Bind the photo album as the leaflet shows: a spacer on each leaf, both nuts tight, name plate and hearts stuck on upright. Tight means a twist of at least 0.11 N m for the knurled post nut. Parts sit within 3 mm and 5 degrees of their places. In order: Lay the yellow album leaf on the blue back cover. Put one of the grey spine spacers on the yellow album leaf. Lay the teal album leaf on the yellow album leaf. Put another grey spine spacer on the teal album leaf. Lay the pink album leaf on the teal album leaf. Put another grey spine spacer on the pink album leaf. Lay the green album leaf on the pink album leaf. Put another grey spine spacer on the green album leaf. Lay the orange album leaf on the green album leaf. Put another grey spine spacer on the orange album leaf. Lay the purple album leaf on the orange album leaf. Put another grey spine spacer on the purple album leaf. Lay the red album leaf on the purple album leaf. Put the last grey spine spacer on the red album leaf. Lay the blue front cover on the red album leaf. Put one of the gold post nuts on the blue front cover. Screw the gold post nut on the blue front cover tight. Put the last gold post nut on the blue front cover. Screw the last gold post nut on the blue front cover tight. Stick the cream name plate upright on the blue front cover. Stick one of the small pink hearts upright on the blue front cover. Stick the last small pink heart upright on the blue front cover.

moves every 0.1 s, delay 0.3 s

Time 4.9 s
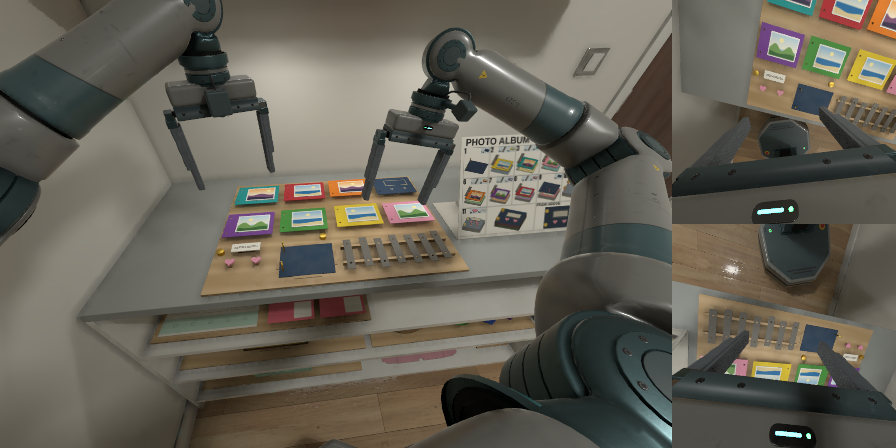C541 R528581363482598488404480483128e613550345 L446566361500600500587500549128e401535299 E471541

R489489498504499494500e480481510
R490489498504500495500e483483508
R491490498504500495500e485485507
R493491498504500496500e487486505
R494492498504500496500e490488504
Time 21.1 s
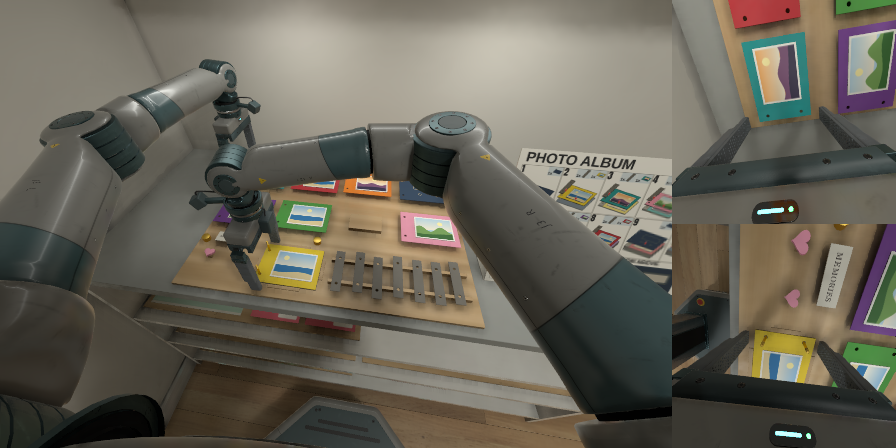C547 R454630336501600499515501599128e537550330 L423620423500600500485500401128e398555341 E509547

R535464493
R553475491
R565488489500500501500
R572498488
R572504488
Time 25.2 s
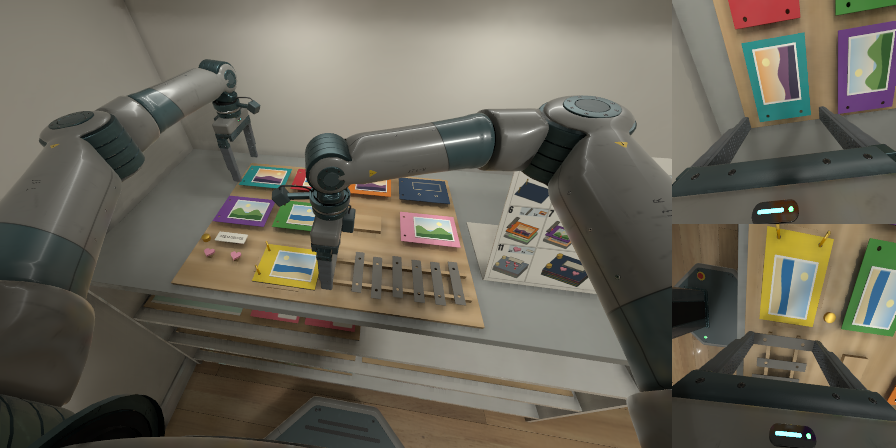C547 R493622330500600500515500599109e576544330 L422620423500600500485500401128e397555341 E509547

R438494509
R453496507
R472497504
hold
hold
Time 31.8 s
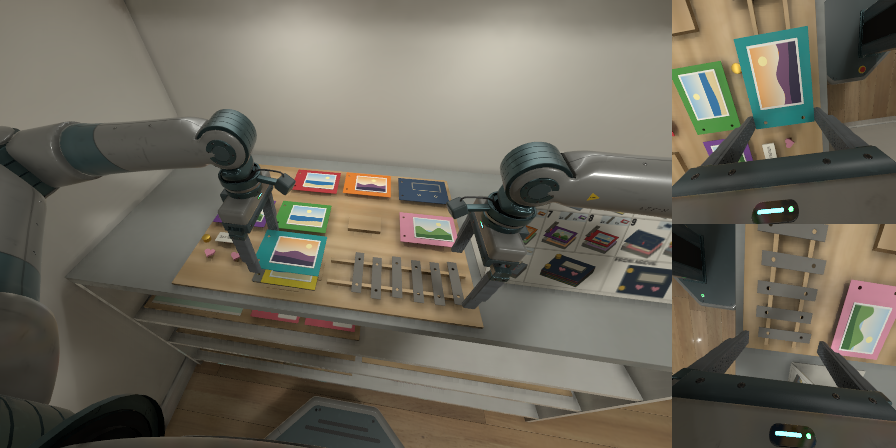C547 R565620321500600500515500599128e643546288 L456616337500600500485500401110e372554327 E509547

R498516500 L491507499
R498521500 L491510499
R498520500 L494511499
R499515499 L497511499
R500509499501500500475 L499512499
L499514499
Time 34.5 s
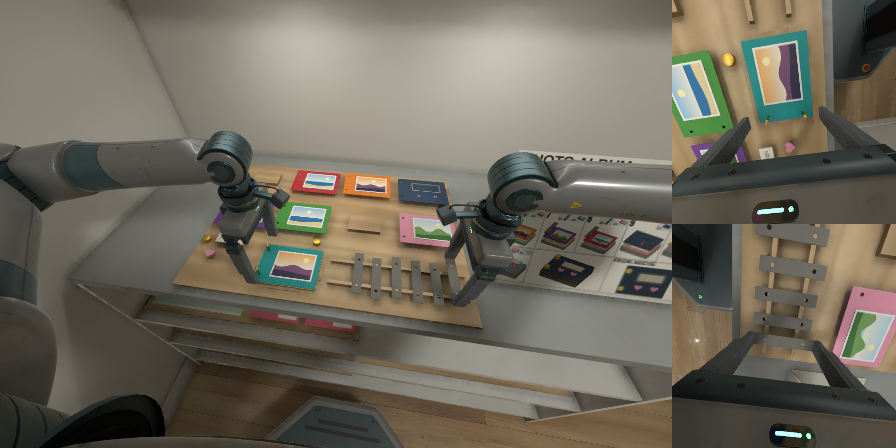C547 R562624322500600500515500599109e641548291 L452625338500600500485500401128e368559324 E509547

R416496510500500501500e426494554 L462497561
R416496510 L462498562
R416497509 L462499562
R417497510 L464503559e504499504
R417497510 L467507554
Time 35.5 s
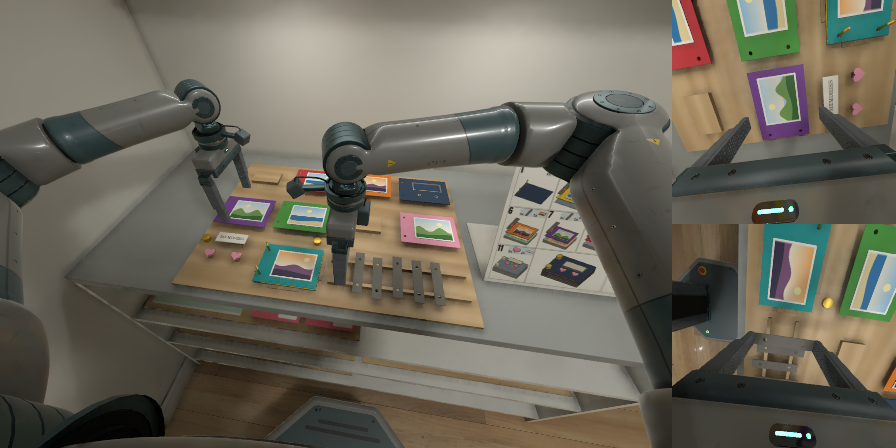C547 R497618331501600499515501599109e585543327 L426619381501600499485499401128e365555321 E509547

R425496509
R438495508
R454496506
R473497504
hold
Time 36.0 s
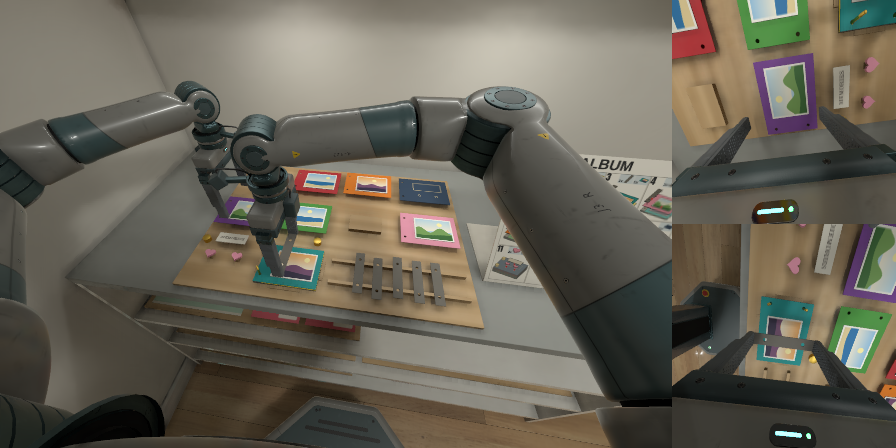C547 R465617335501600499515501599109e552543331 L424621384500600500485500401128e367556322 E509547

R496498500
hold
hold
R501499499500501500500
R501499499
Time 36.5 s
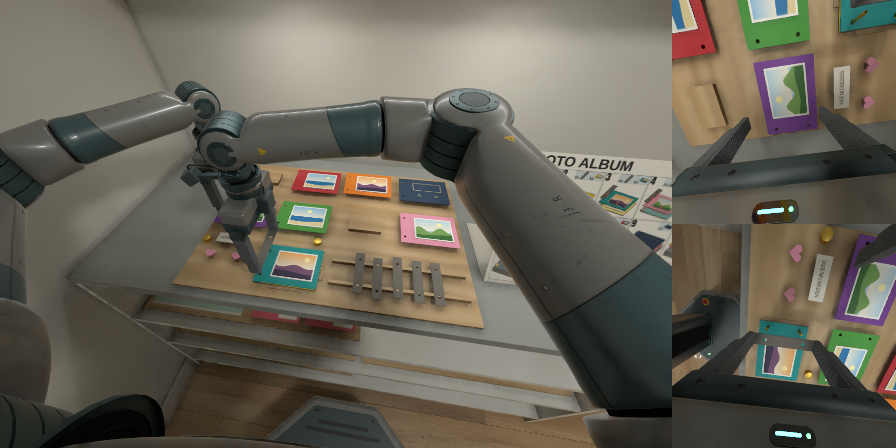C547 R455616336500600500515500599109e540543330 L424621384500600500485500401128e367556322 E509547

hold
hold
hold
L501498499
R502499499
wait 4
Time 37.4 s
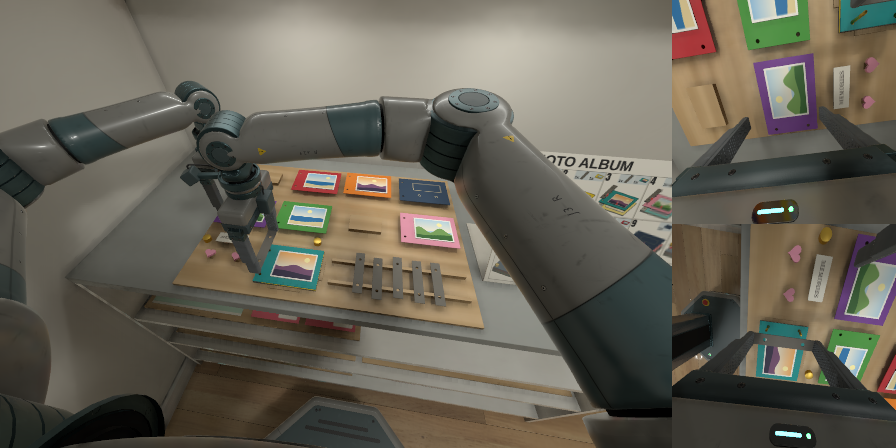C547 R455616336500600500516500599109e540543330 L424621384500600500485500401128e367556322 E509547

R495503499
R491506499
R490509498 L501499499
R494509499
R497510498
R500511499
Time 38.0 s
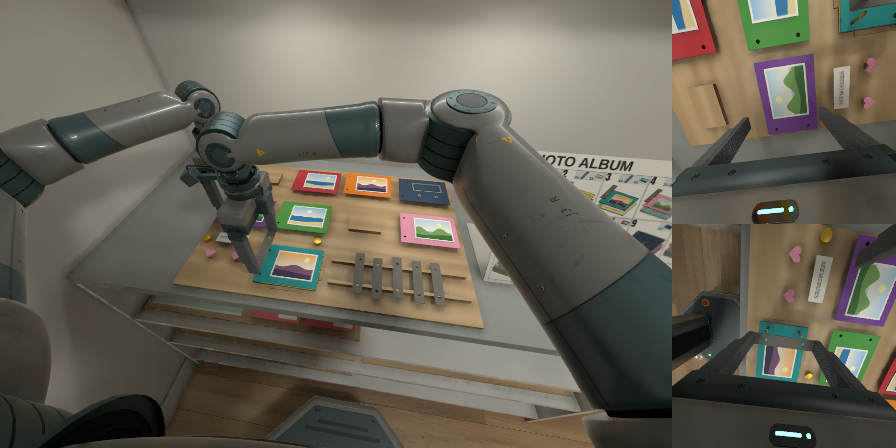C547 R455617336500600500516500599109e539543330 L424621384500600500485500401128e367556322 E509547

R500513499
R501515499
R501517499
R501517499
R501515499
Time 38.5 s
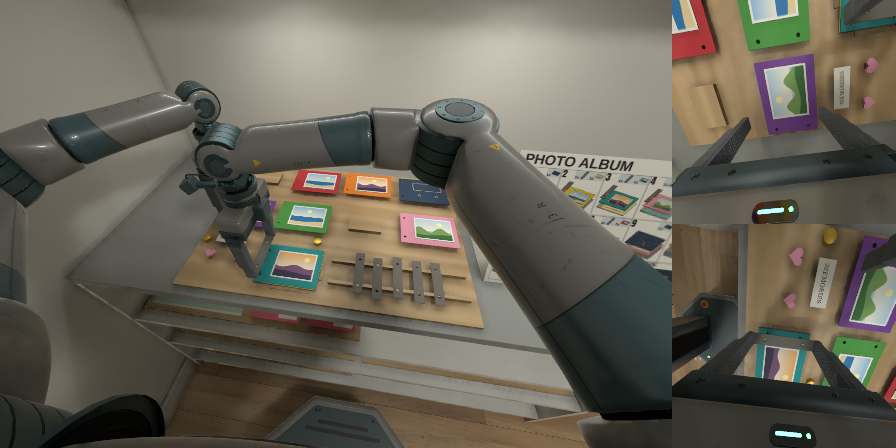C547 R453622336500600499516500599109e537546330 L424621384500600500485500401128e367556322 E509547

R501511499
hold
hold
hold
hold
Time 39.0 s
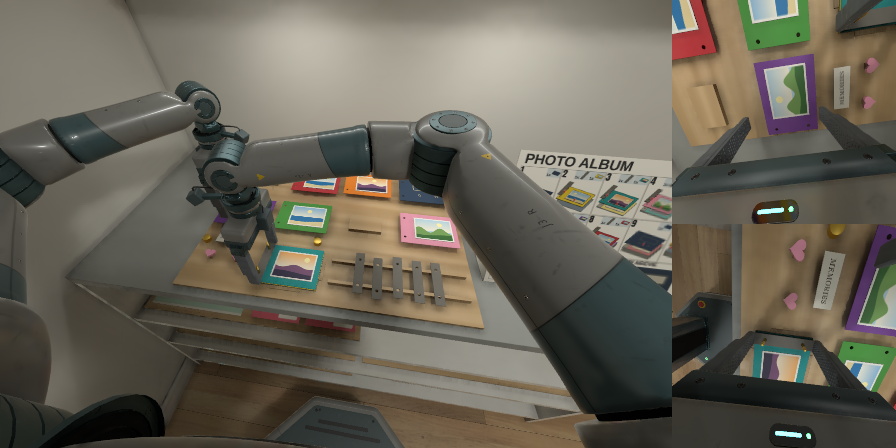C547 R453628336500600500516500599109e537550330 L425621384500600500485500401128e367556322 E509547

R501499499500500500519
hold
hold
hold
R500498499
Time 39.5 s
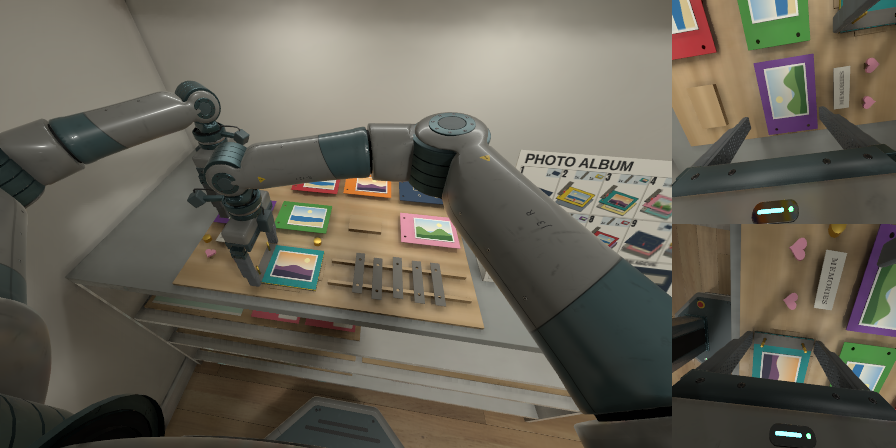C547 R453629336500600500516500599128e537551330 L424621384500600500485500401128e367556322 E509547

R500489499
R503478500
R517468504
R535466509
R556474515
R571485520
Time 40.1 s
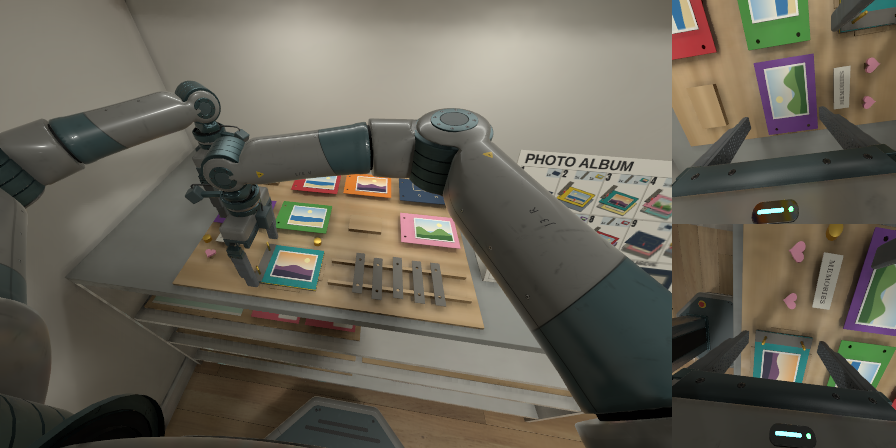C547 R453625336500600500516500599128e537549330 L425621384500600500485500401128e367556322 E509547

R580494523
R583499523
R584501523
R584503523
R584503523
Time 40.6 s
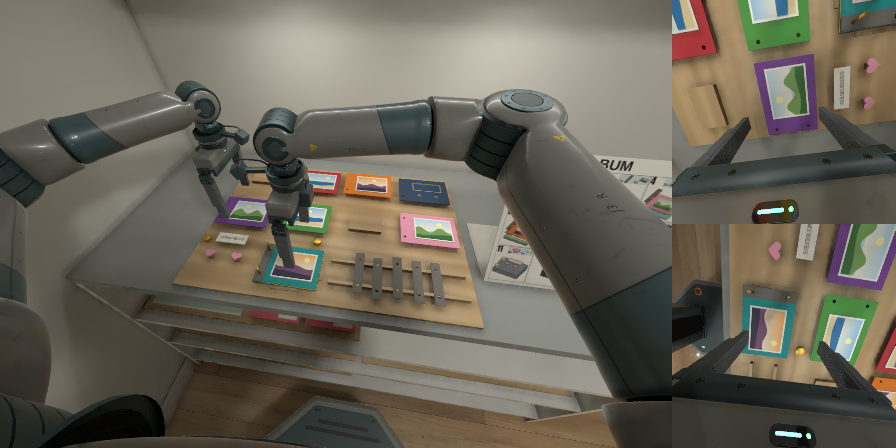C547 R473618343500600500516500599128e558544331 L425621384500600500485500401128e367556322 E509547

R584503523
R584503523500499499500
R583503524
R581503523e556502475
R577503522
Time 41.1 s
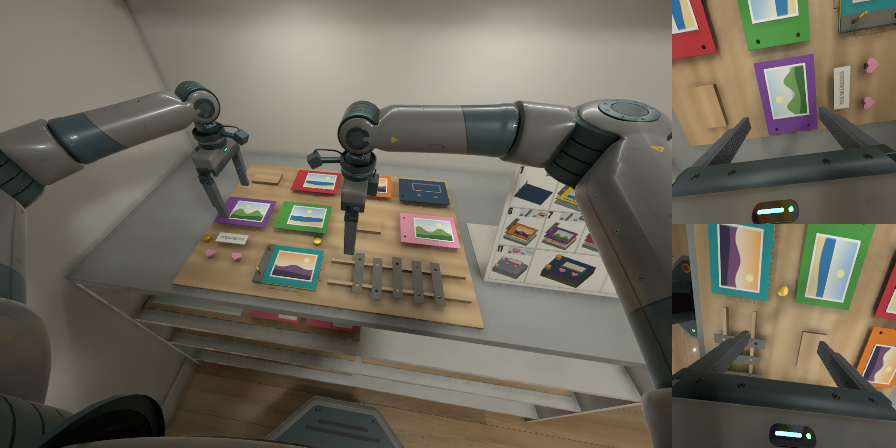C547 R510619354500600500515500599128e588545327 L424621384500600500485500401128e366556322 E509547

R565502518
R549501513
R530500507
R515500503
hold
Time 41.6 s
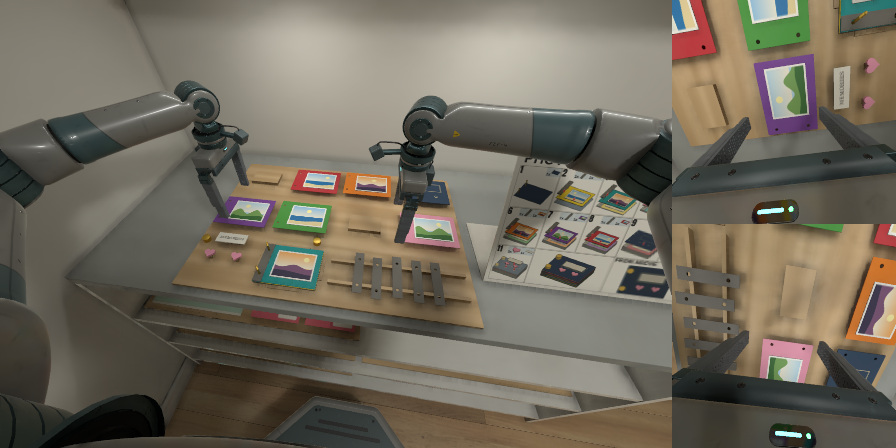C547 R537620362500600500515500599128e610546317 L424620384500600500485500401128e366556322 E509547

hold
hold
R500507499
R499515498
R499521498
R499521498
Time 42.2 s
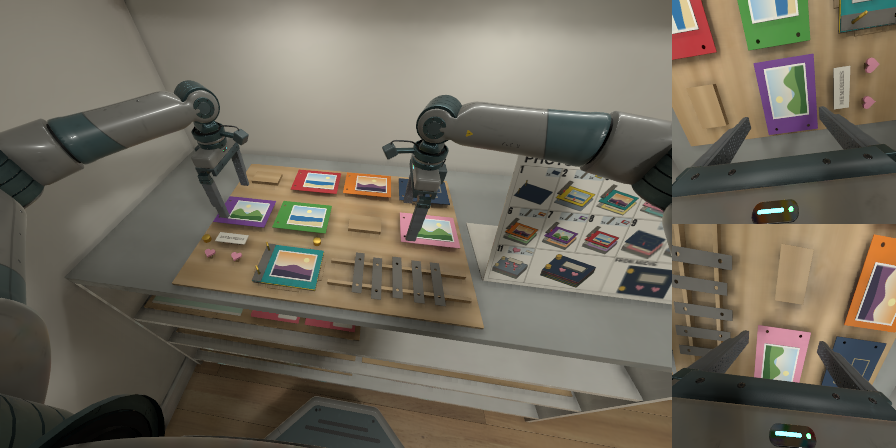C547 R545621365500600500515500599128e614546315 L424620384500600500485500401128e366556322 E509547

R500515499
R500508499
hold
hold
hold
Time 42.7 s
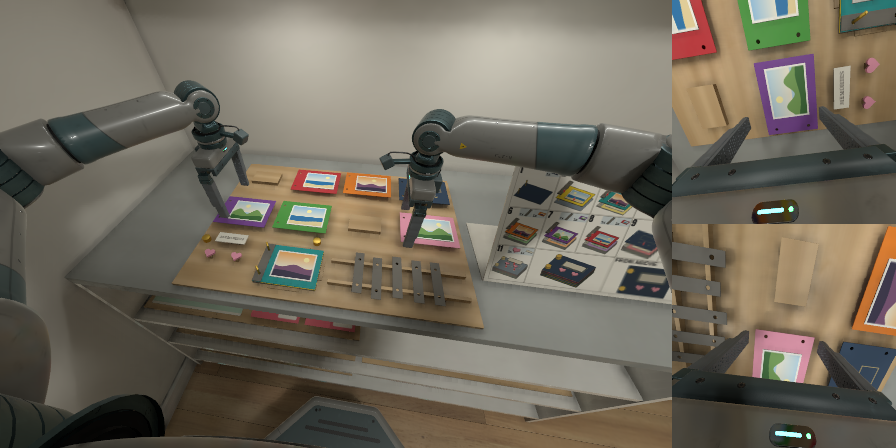C547 R544627364500600500515500599128e614550315 L424620384500600500485500401128e366556322 E509547

R501500499500500500475
hold
hold
hold
R501499499500500501491
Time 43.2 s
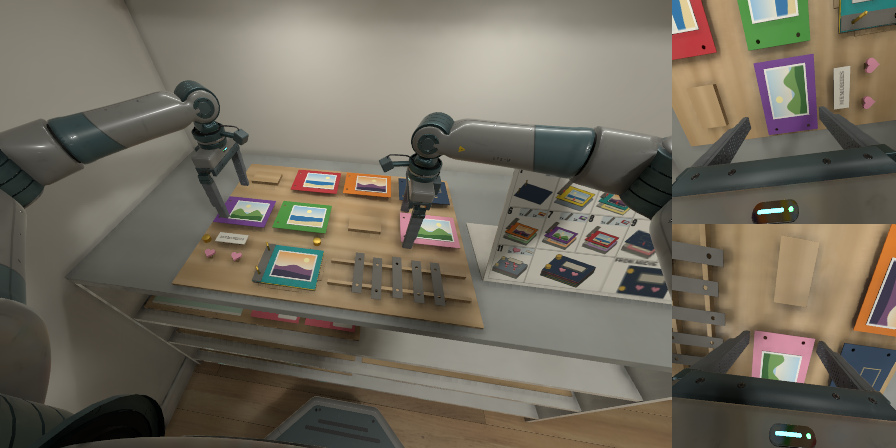C547 R544628364500600500515500599125e613551315 L424620384500600500485500401128e366556322 E509547

hold
hold
hold
hold
R499489498
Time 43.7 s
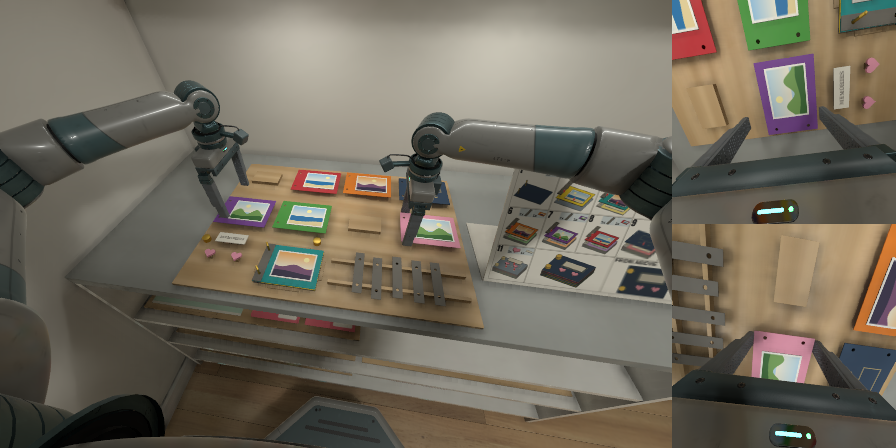C547 R544628364500600500515500599109e614551315 L424620384500600500485500401128e366556322 E509547

R495479497
R478473492
R460474486
R442481480e462486520
R431488477
R426493475
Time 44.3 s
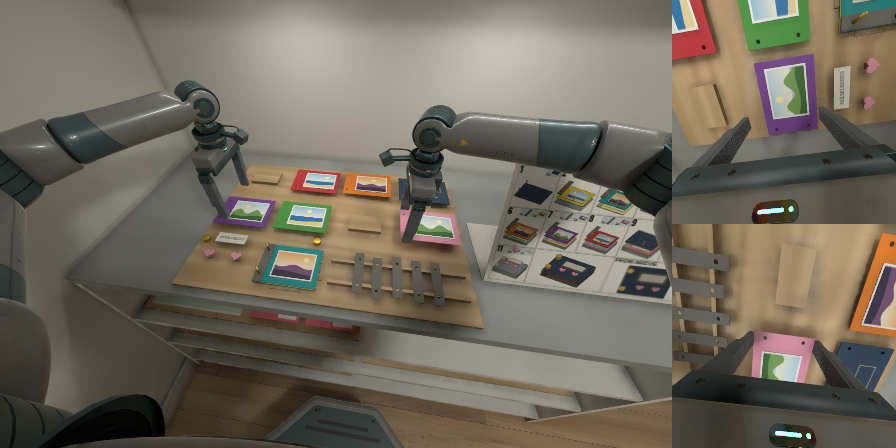C547 R542624364499600500515500599109e613549316 L424620384500600500485500401128e366556322 E509547

R424495474500500500500
R424496474
R423496474
R423496474
R423496474
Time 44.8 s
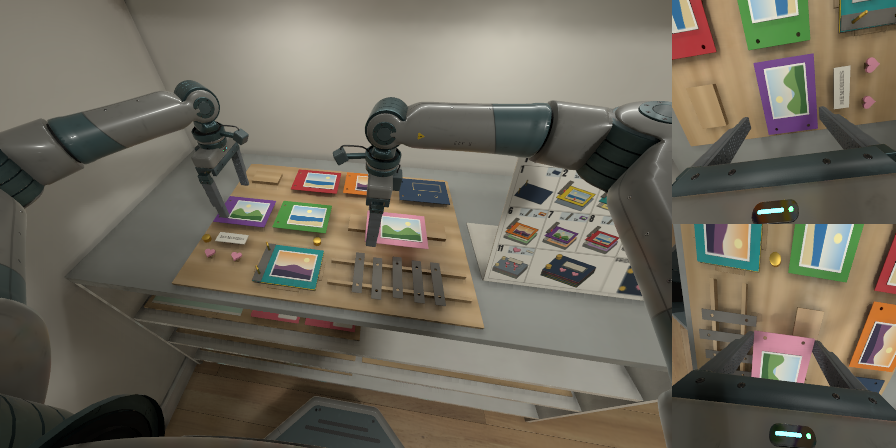C547 R519619356500600500515500599109e595544324 L424620384500600500485500401128e366556322 E509547

R424496474
R425495474
R427495475
R432495476
R444496480
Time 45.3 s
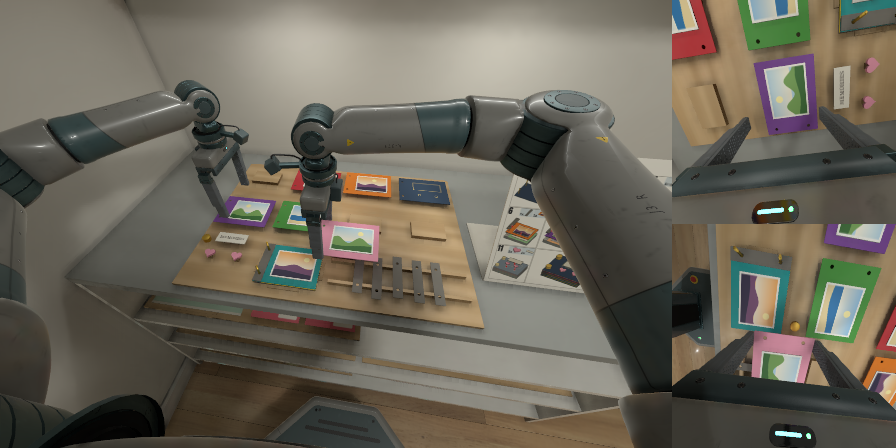C547 R485617345501600499515500599109e569543331 L424620384500600500485500401128e366556322 E509547

R458496485
R475497491
hold
hold
hold
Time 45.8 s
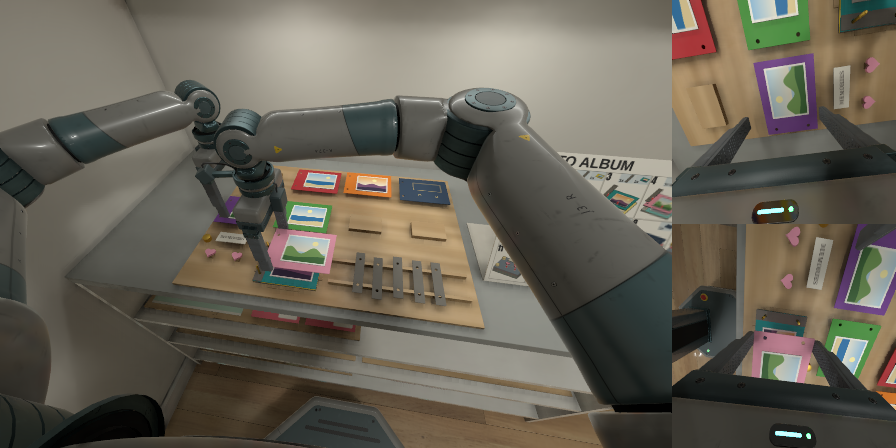C547 R460616337501600499515500599109e545543331 L425620384500600500485500401128e367556322 E509547

R500499498
hold
hold
hold
R496503499
R491507499500501499500
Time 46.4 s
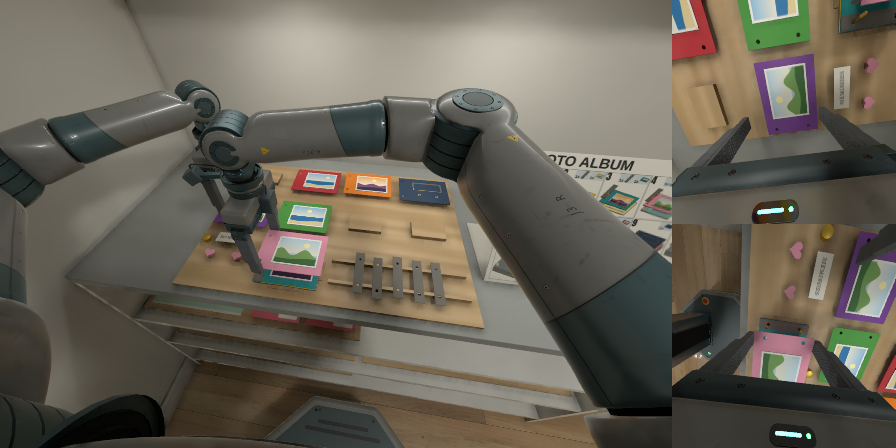C547 R457616336500600500515500599109e542543330 L424620384500600500485500401128e367556322 E509547

R490510499
R493510499
R497510499
R500510499
R501512499
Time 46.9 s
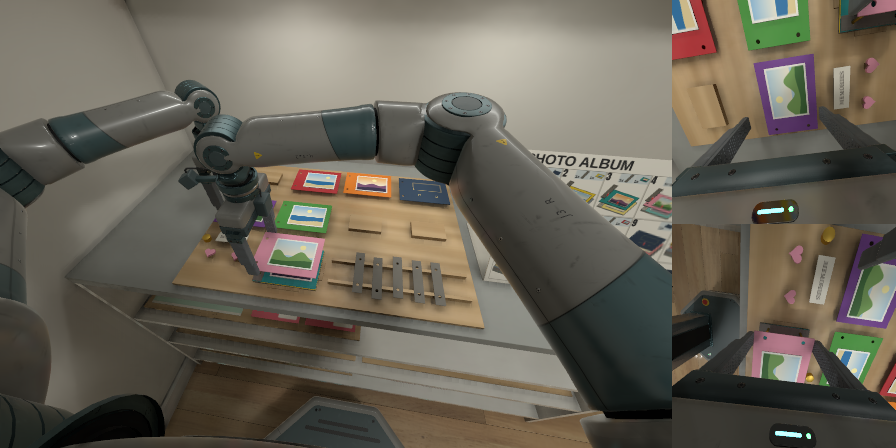C547 R454618336501600499515500599109e539544330 L424620384500600500485500401128e367556322 E509547

R501514499
R500516499
R500516499
R501513499
R501510499
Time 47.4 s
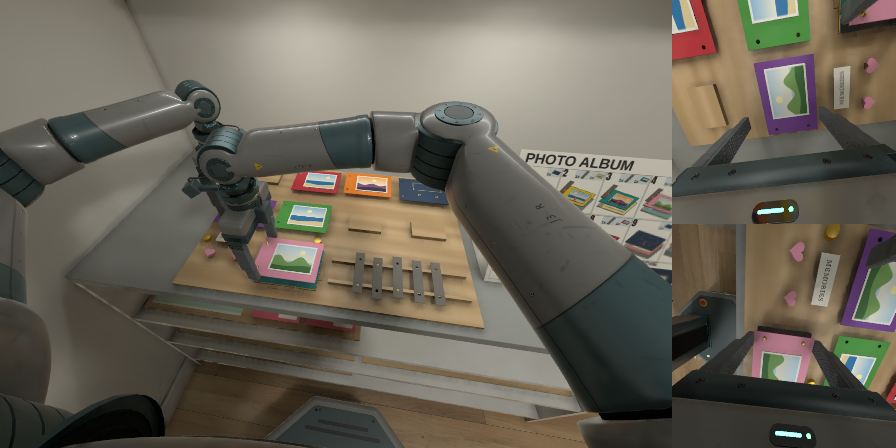C547 R454623336501600499516500599109e538547330 L425620384500600500485500401128e367556322 E509547

hold
hold
hold
hold
R501500499500500500519
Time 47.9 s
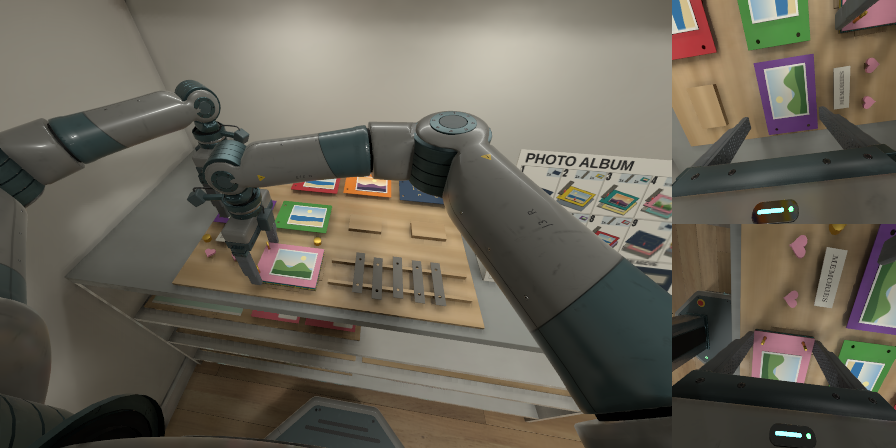C547 R453628336501600499516500599109e537550330 L425620384500600500485500401128e367556322 E509547

hold
hold
hold
R501493499
R501482499
R510473498
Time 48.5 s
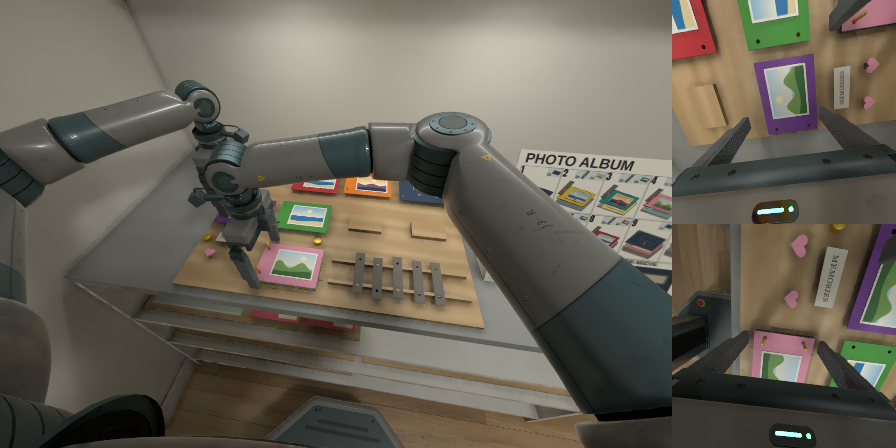C547 R454628336501600499516501599128e537550330 L424620384500600500485500401128e367556322 E509547

R524467496
R542471493
R557480491
R567491490500500500500
R572499489
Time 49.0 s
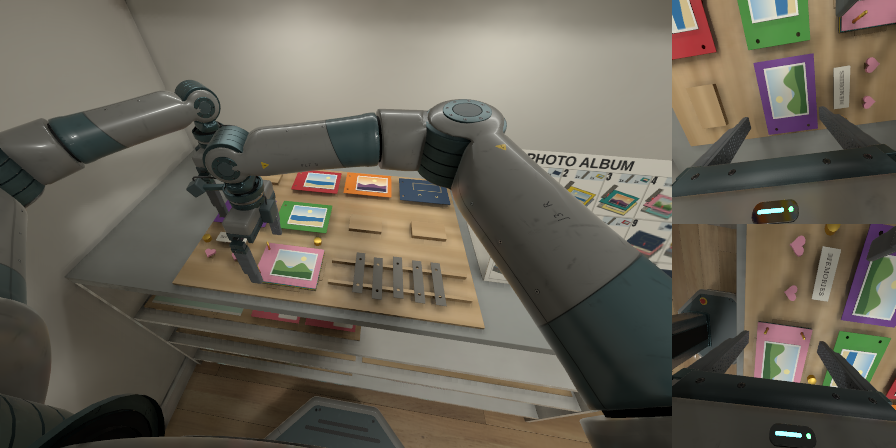C547 R456622336501600500515500599128e540546330 L425620384500600500485500401128e367556322 E509547

R573503489e571498496
R573505489500500500500
R571506489
R568506489
R559505490499499500500
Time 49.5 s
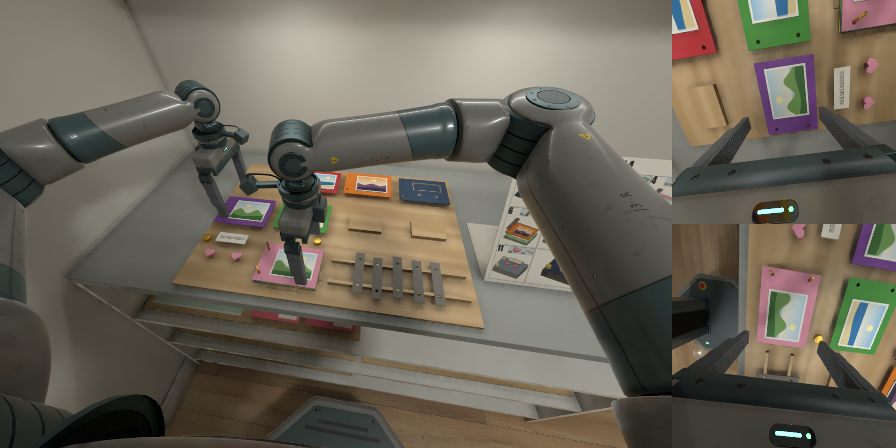C547 R484618332500600500515500599128e565543331 L424620384500600500485500401128e366556322 E509547

R546504492
R531502494
R517501496
hold
hold
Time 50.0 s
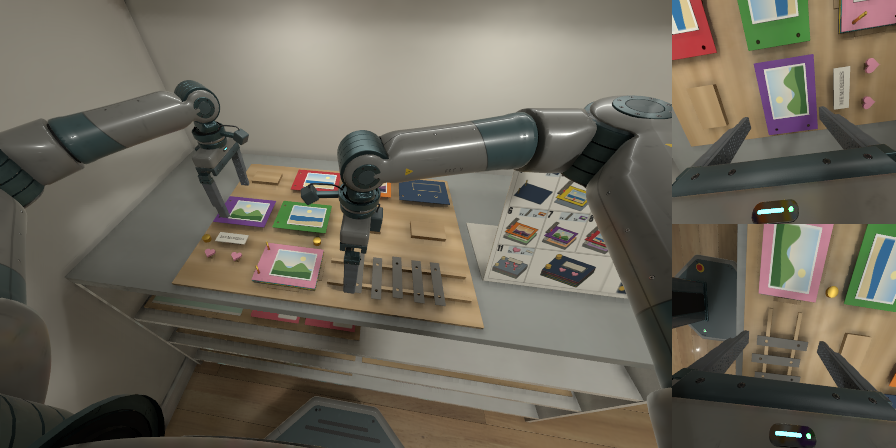C547 R506620329500600500515500599128e590543326 L424620385500600500485500401128e366556322 E509547

hold
hold
R501507499
R500515499
R500521498
R500520498
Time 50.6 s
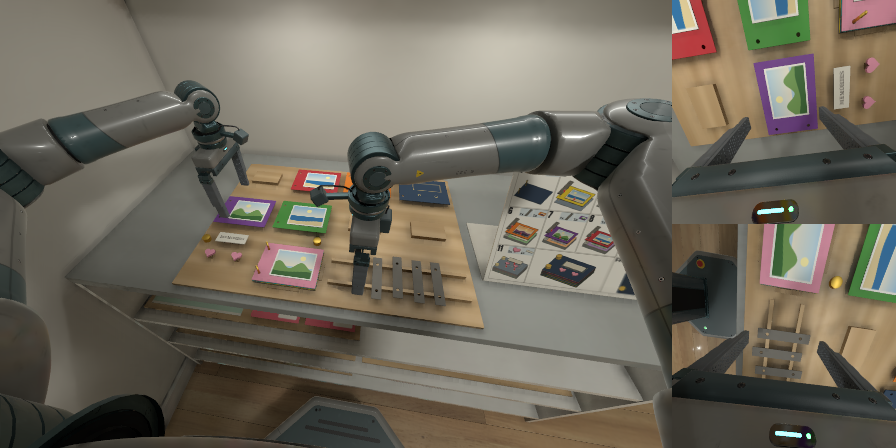C547 R510621329500600500515500599128e594544325 L424620385500600500485500401128e366556322 E509547

R500514499
hold
R501503499
hold
hold
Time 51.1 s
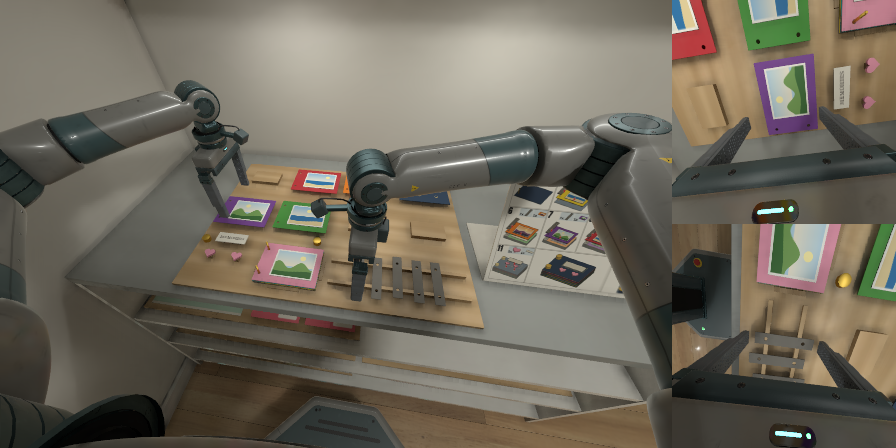C547 R510628328500600500515500599128e594549325 L424620384500600500485500401128e366556322 E509547

R501499499500500500475
hold
hold
hold
hold
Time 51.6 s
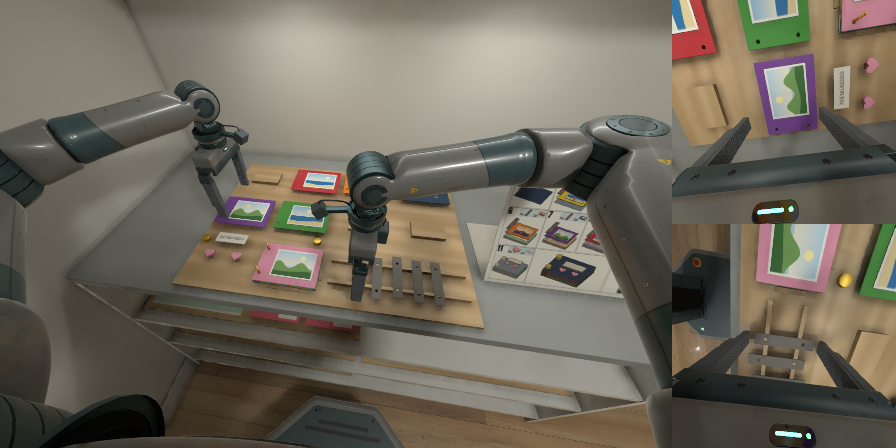C547 R510628328500600500515500599111e594549325 L424620385500600500485500401128e366556322 E509547

R500500499501500500491
hold
hold
hold
R499489499
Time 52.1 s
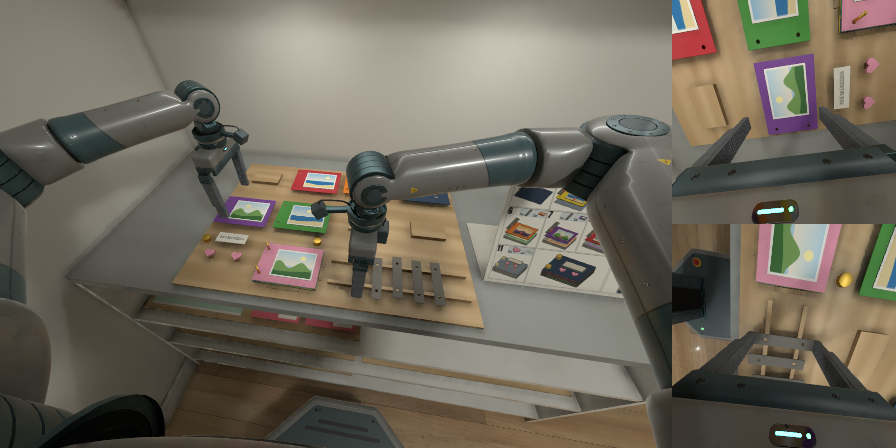C547 R510628329500600500515500599109e594549325 L424620385500600500485500401128e366556322 E509547

R495478500
R478472502e479480506
R458472505
R439479508
R427485509
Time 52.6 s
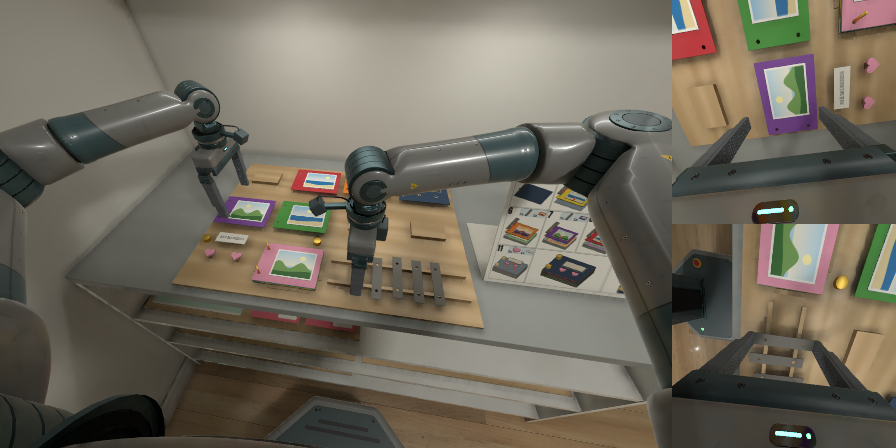C547 R509625329500600501515499599109e593548325 L424620384500600500485500401128e366556322 E509547

R421491510
R420492510
R422493510
R426494509
R439495507
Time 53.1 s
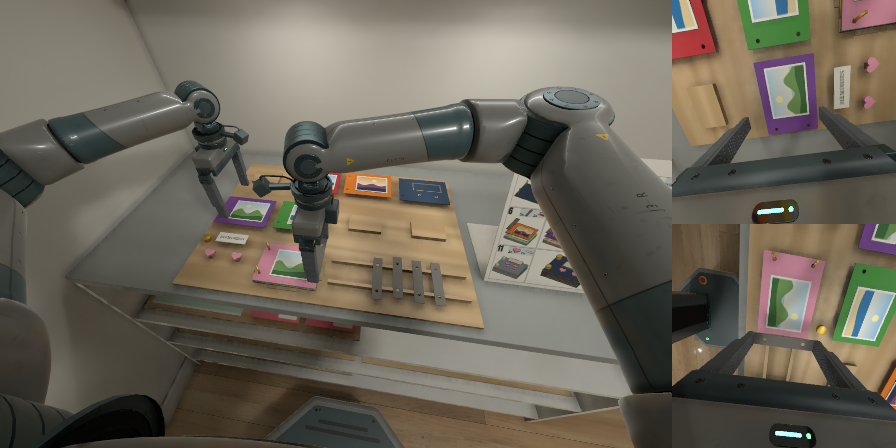C547 R483618332501600500515500599109e571542330 L424621384500600500485500401128e366556322 E509547

R454496505
R473497503
hold
hold
hold
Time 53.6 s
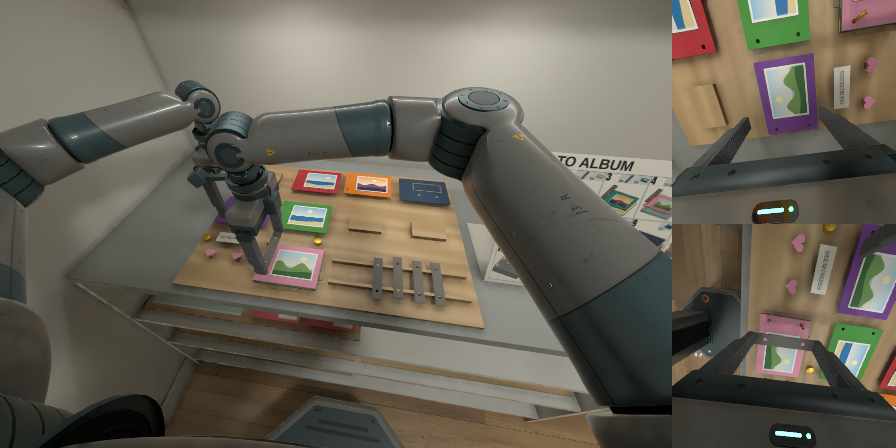C547 R458616336501600500515500599109e544543330 L425621384500600500485500401128e367556322 E509547

hold
R495503499500501500500
R491507500
R491510499
R494510500
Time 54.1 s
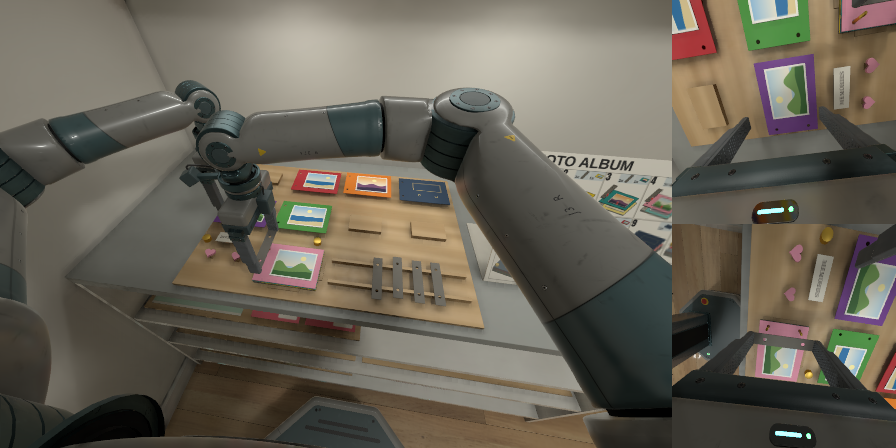C547 R456616336500600500515500599109e541543330 L424620384500600500485500401128e367556322 E509547

R498510499
R500511499
R500512499
R500513499
R500514499
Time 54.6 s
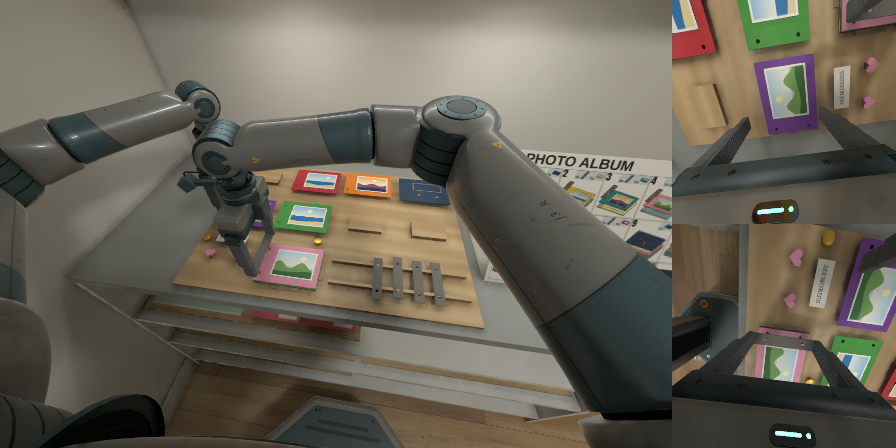C547 R453620336500600500515500599109e538545330 L425621384500600500485500401128e367556322 E509547

R501515499
R501513499
R501510499
hold
hold
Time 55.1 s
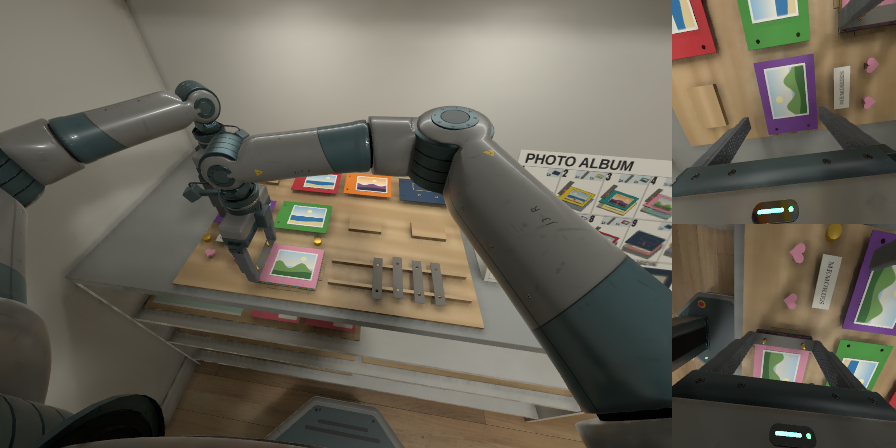C547 R453626336500600500515500599109e537548330 L425621384500600500485500401128e367556322 E509547

hold
R501500499500500500519
hold
hold
hold
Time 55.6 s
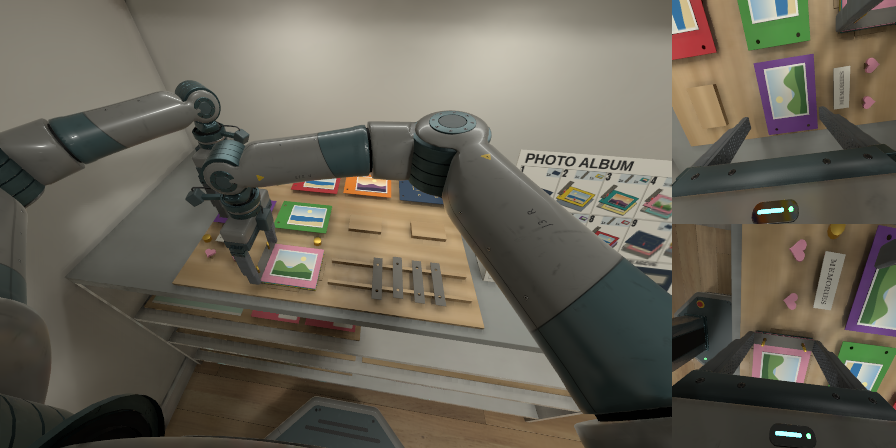C547 R453628336500600500515500599109e537550330 L424621384500600500485500401128e367556322 E509547

R501497499
R501488499
R504478498 L503498499
R519470496 L511498497
R537469493 L522498494
R557477490 L541499490
